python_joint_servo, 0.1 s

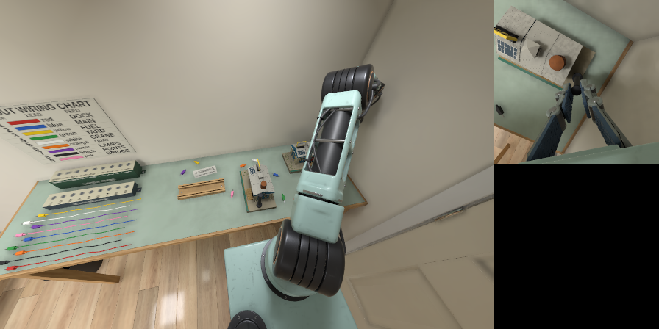R joints 29 58 -30 63 34 66 -103, 509 -428 151, 7 6 -100, 67 -74 0, 16. Torso joints 410. Base. Head -11 52. Camera -6 120 740, 60 -12 -79, -20 -98 0
arm.servo_j([0.513, 1.017, -0.517, 1.098, 0.585, 1.157, -1.801])
arm.gripper.move(0.016)
torso.move(0.410)
base.move(0.000, 0.000, 0.000)
head.move(-0.200, 0.907)

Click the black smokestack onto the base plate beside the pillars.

arm.servo_j([0.501, 1.019, -0.517, 1.114, 0.583, 1.141, -1.797])
arm.gripper.move(0.001)
